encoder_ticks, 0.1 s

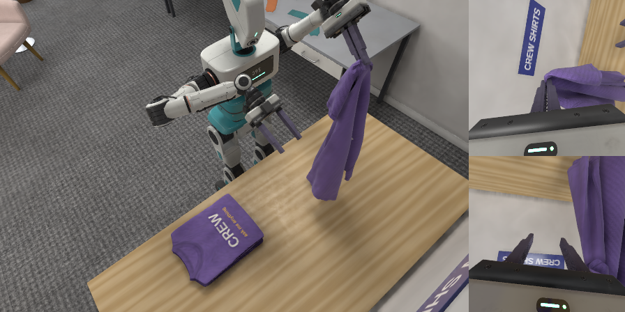R joints 132 51 -102 125 -115 73 -100, 544 -179 1270, 88 6 -47, -4 100 6, 71. L joints 136 14 -77 59 -96 81 -28, 595 40 1519, 84 -24 -48, -54 -32 -78, 3. Torso joints 399. Base. Camera 970 -652 2097, -50 29 -82, 60 79 -8
3555,2634,893,3468,734,2873,906,71,3591,2204,1170,2716,950,2969,1728,3,399,0,0,2048

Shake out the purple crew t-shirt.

3539,2623,881,3495,701,2873,951,71,3586,2196,1168,2709,935,2955,1816,1,399,0,0,2048
